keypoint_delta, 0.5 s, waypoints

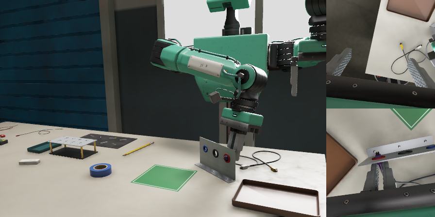R 178 264 731, -24 96 -12, -44 0 90, 9. L 377 92 675, 0 100 0, -92 0 39, 110. Camera 324, -1 17 98, 100 4 0

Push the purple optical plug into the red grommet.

R512505505474492494478492486 L500500500500501499500500499
